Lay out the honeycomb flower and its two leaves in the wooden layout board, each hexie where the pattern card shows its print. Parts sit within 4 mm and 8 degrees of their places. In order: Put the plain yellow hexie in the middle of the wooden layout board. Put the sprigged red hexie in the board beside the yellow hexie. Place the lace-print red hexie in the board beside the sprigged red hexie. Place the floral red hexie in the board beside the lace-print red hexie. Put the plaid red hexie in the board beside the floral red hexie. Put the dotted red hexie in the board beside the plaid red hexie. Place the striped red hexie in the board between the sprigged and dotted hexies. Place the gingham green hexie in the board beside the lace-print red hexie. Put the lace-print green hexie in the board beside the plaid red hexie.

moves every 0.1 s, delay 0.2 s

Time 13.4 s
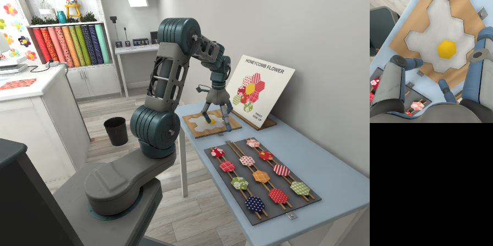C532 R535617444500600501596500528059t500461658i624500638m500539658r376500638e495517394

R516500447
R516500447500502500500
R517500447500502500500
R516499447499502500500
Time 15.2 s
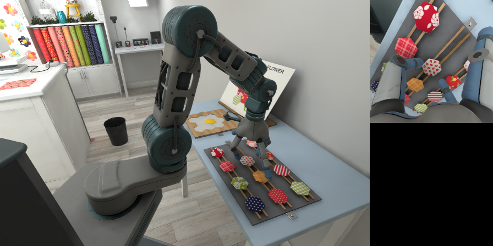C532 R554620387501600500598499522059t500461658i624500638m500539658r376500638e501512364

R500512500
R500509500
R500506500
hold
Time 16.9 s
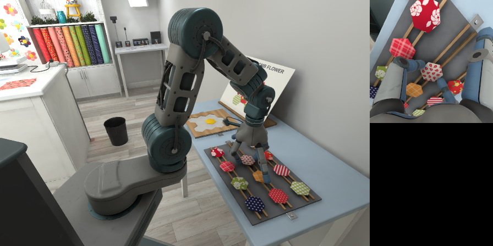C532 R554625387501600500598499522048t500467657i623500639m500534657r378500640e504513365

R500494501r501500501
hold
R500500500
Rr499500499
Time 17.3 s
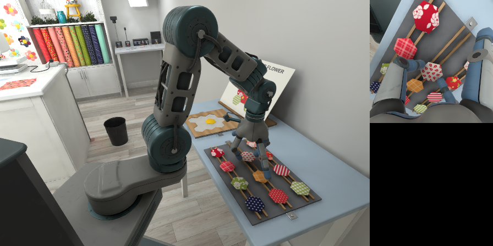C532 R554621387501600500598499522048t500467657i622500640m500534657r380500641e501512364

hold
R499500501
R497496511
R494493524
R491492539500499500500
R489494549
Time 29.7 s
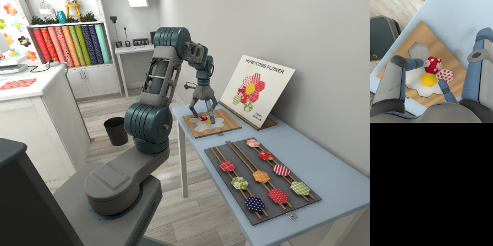C532 R521619469500600500595500532059t500461658i622500640m500539657r380500641e490523412

R532497452500496500500
R531500453500495500500
R531500453499495500500r499500499
R532500453499495500500
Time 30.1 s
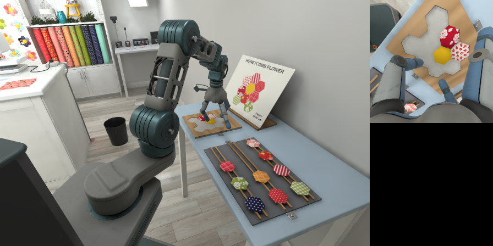C532 R535617449500600501593499538059t500461658i624500638m500539657r377500639e496519398

R532500453500494500500
R532500452500494500500
R532500452499495500500
R531500453499495500500
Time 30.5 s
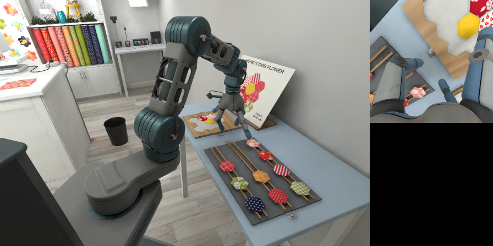C532 R550617429500600501589500546059t500461658i624500638m500539657r376500638e503517386

R531500453500496500500
R532499452500496500500
R532500453500496500500
R528502459499497500500
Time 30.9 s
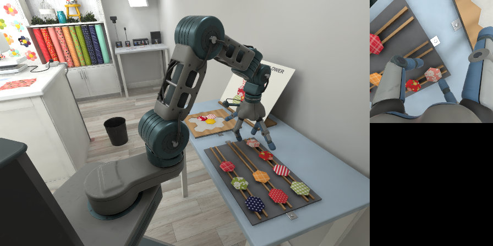C532 R564617409500600501586500552059t500461658i624500638m500539657r376500638e510517376

R523504465499498500500
R515506478500498499500
R508508488500499499500
hold
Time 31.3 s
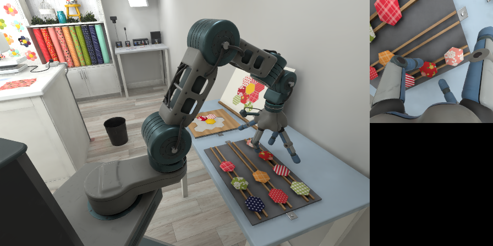C532 R574619394500600500583500555059t500461658i624500638m500539657r376500638e516519369

R501502499
hold
hold
R500500500
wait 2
R500508500
R500515500
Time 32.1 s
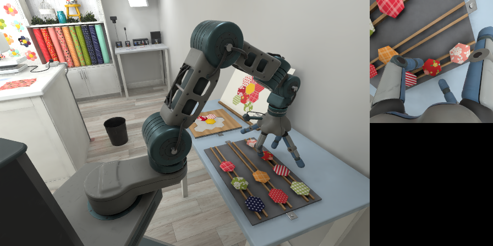C532 R575620393500600500583500555059t500461658i624500638m500539657r376500638e517519369

R499516501
R499511501
R499505500
hold
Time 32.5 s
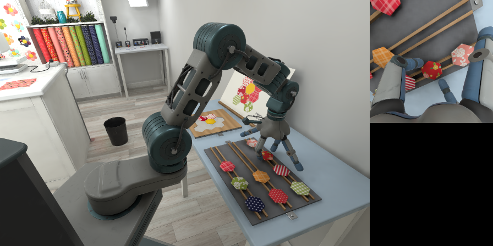C532 R575626393500600500583500555059t500461658i624500638m500539657r376500638e519521370

hold
R500500500t500506500m500496501
hold
Rt500506500m500496500
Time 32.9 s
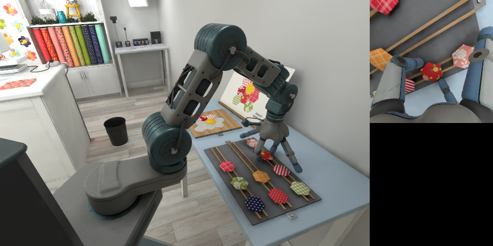C532 R575626393500600500583500555057t500462658i624500638m500539657r376500638e519521370

Rt500504500m500494500
Rt500502499i499500500m500497499
Ri499500501m500497499r501500501
Ri498500502
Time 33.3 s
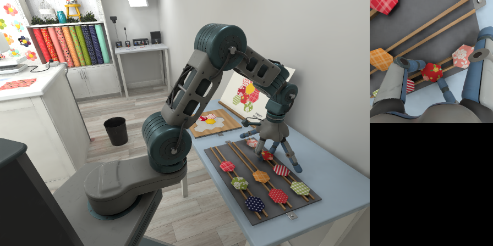C532 R575626393500600500583500555048t500468658i624500638m500534658r376500638e519521370

R500496500i497500502
R500491500r501500501
R500487500
R499487500
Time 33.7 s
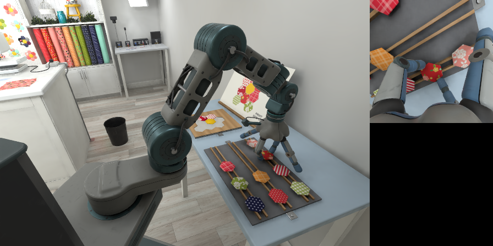C532 R575625393500600500583500555048t500468657i621500641m500534657r377500639e518520370

R500491500
hold
hold
hold
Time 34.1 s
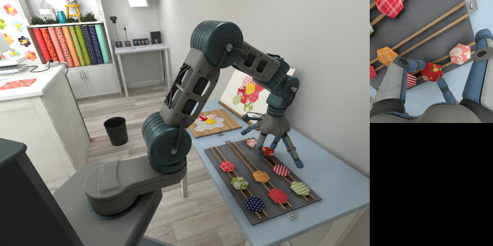C532 R575621393500600500583500555048t500468657i620500641m500534657r378500640e517519369

R493496508500501500500
R485493518
R475492530500502500500
R468493538500503500500e481494514
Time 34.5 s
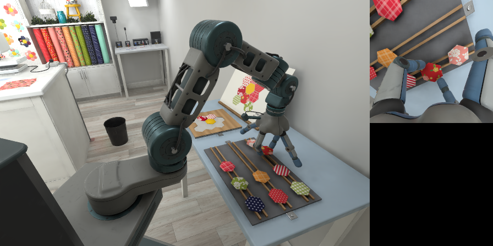C532 R572619397500600500584500555048t500468657i620500641m500534657r378500640e514518371

R465496542500504500500
R465498542500504501500
R465500543500505501500
R465500542500505500500
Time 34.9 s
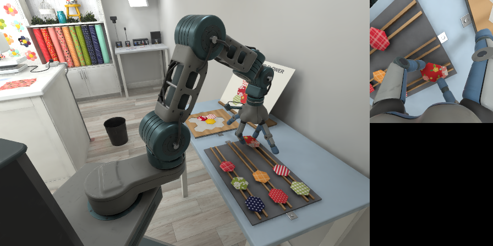C532 R557617413500600500587500550048t500468657i620500641m500534657r378500640e506516378

R465500542500505500500
R464500542500505501500
R465500542500505501500
R465500542501505500500
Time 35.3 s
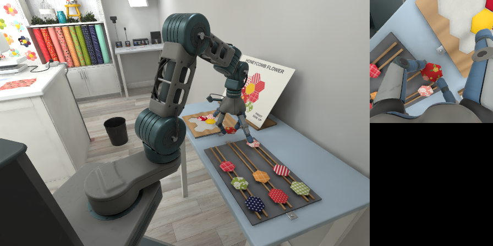C532 R541618431500600500590500543048t500468657i620500641m500534657r378500640e498515387

R464500543501505500500
R465500542500504500500
R468503539500504500500
R472506534501504500500
